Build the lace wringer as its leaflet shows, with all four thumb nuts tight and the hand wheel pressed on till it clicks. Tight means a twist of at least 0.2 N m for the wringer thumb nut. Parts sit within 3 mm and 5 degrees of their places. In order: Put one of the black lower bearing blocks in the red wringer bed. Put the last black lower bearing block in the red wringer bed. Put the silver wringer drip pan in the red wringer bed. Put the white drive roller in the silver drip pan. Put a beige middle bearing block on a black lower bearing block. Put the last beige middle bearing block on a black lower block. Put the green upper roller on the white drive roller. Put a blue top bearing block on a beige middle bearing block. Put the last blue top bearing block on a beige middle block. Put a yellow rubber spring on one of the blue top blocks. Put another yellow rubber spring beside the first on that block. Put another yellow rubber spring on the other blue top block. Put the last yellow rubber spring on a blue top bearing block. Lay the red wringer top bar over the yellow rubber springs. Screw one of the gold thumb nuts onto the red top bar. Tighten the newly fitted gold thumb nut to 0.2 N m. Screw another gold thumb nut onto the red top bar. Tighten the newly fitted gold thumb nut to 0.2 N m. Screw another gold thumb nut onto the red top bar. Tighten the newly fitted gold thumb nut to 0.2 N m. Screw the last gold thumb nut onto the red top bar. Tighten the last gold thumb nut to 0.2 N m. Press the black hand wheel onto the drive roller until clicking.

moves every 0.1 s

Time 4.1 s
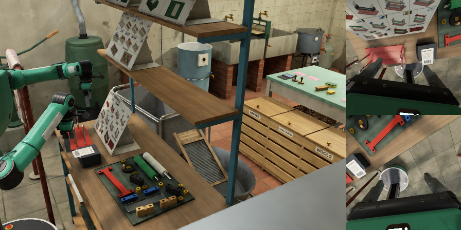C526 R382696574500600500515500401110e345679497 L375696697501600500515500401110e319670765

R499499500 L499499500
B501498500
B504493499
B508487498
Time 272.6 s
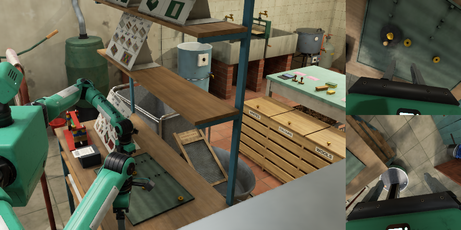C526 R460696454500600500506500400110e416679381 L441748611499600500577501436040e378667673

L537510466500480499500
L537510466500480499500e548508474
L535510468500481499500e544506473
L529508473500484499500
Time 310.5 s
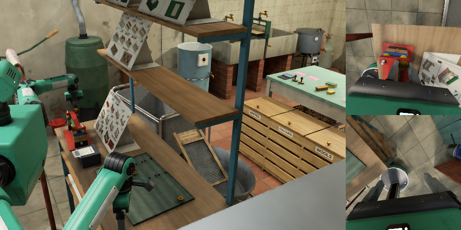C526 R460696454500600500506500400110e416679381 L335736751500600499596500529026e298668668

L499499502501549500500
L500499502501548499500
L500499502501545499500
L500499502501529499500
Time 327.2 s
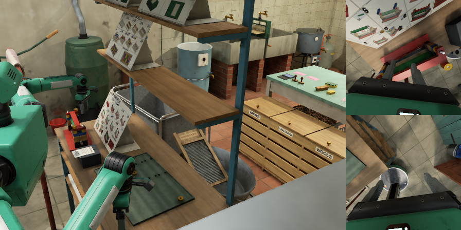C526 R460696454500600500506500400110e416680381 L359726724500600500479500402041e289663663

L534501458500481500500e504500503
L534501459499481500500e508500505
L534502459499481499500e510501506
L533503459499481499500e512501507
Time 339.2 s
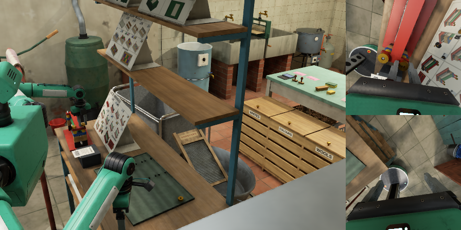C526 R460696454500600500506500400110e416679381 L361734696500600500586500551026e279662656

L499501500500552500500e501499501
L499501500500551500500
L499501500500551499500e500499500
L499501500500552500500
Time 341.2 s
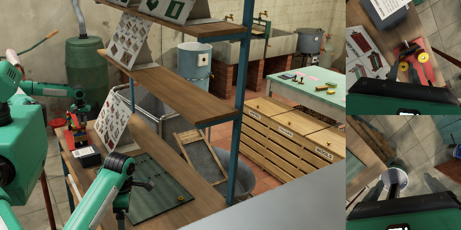C526 R460696454500600500506500400110e416679381 L361735697500600500404500528025e280658656

L498501499500552500500
L498501499500547500500e500500500
L498501499500529500500
L498501499500510500500
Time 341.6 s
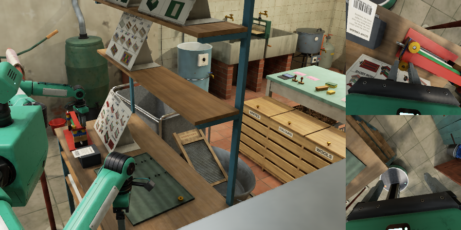C526 R460696454500600500506500400110e416679381 L361735697500600501433500575025e280658656

hold
hold
L499499499500500500500
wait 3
L498500499500494500515
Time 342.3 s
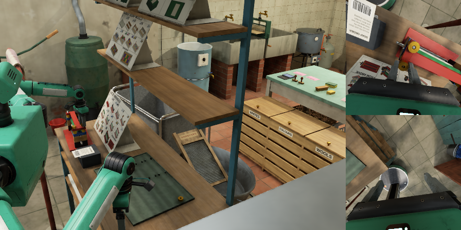C526 R460696454500600500506500400110e416679381 L361735697500600500434500575025e280658656

L498501499500485500509
L499500500500469500500e501501501
L500499500500454500500
L499499499500447500500e500502500
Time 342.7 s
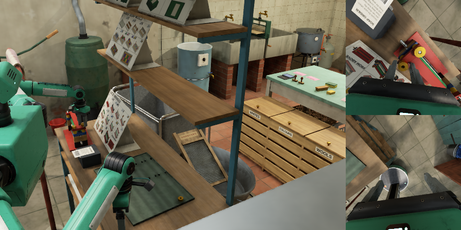C526 R460695454500600500506500400110e416679381 L361735697500600500408500539034e280658656

L499499499500446500500
L499498499500447500500e500501500
L499498499500447500500
L499499499500446500500e501502501
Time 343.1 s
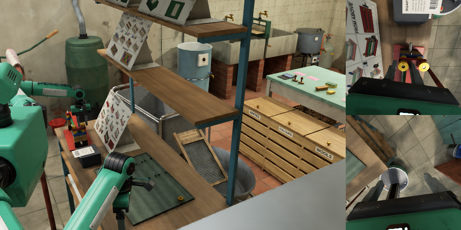C526 R460696454500600500506500400110e417680381 L361735697501600500409501458034e280658656

L499499499500446501500
L499499499500446501500e501502501
L499499499500446500500
L499499499500446500500e500503500
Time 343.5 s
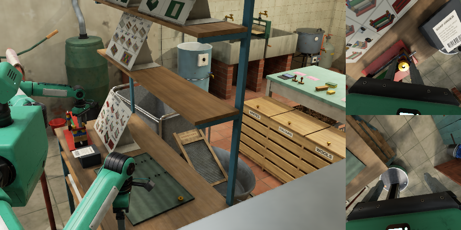C526 R460696454500600500506500400110e416680381 L361735697500600500470500405034e280659656

L499499499500446500500
L499499500500446500500e501502501
L499499500500446500500
L499499499500447500500e500502500
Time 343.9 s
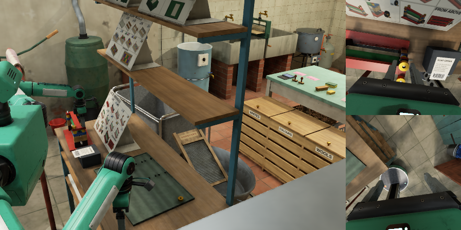C526 R460695454500600500506500400110e416679381 L361735697501600500550500414034e280659656

L499499499500447500500
L500498499500446500500e500503500
L500498499500446500500
L499499499500446500500e501502501
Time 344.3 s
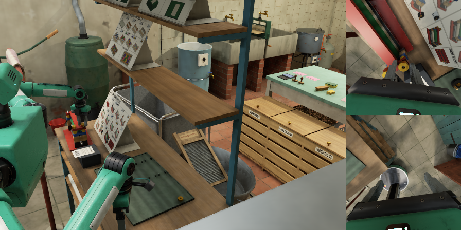C526 R460696454500600500506500400110e417680381 L361735697500600500598500479034e280660656

L499499499500447500500
L499499499500447500500e500503500
L499499499500446500500
L499498499500446500500e500503500
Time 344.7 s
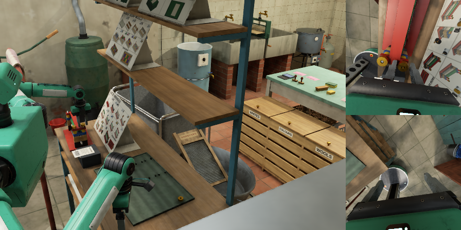C526 R459696454500600500506500400110e417680381 L361735697500600500582500557034e280661656

L499498499500446500500
L499500499500446500500e501503501
L499500499500449500500
L499499500500461500500
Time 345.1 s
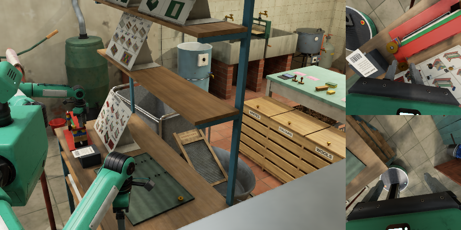C526 R460695454500600500506500400110e416679381 L361735697501600500514500599034e279661656

L499498500500478500466e500502500
L499498499500495500500
L499499501501510500500
L499499500501529500500
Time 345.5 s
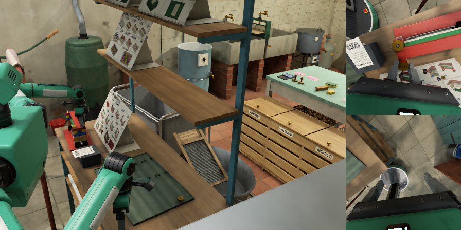C526 R460696454500600500506500400110e417680381 L361735696500600500502500600026e279662656

L499499500500545500500e501499501
L499499500500551500500
L499499500500552499500e500499500
L499499501500552499500
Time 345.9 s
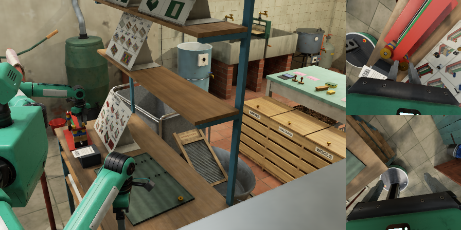C526 R460696454500600500506500400110e417680381 L361735696500600500568500573026e280661656

L499499501500552499500e501500501
L499499501501552499500
L499499501501552499500e500499500
L499499501500551500500
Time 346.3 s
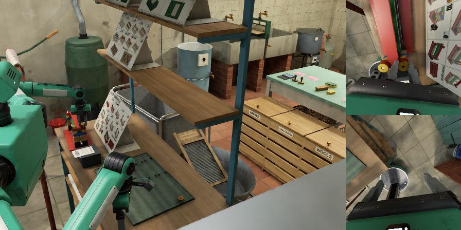C526 R460696454500600500506500400110e416679381 L361735696500600500600500503026e280660656

L499499501500551499500e500500500
L499499501500552499500
L499499501501552499500e500499500
L499499500501552499500
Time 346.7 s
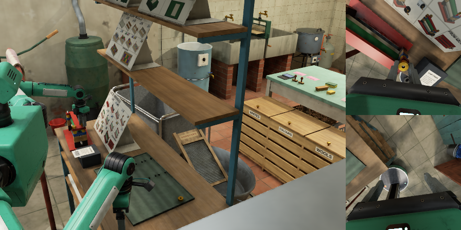C526 R460695454500600500506500400110e416679381 L361735696500600500573500432026e280659656

L499499500500552499500e500500500
L499499500500552499500
L499499500500552499500e500501500
L499499500500552500500
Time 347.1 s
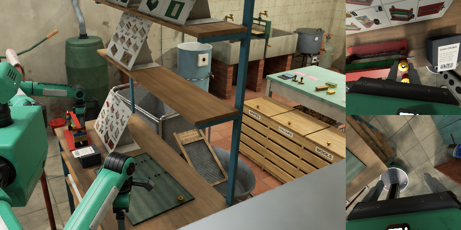C526 R460696454500600500506500400110e416679381 L361735696500600500502500400026e280659656

L499499500500551499500e500500500
L499499500500551499500
L499499500500552500500e501500501
L499499500500551500500
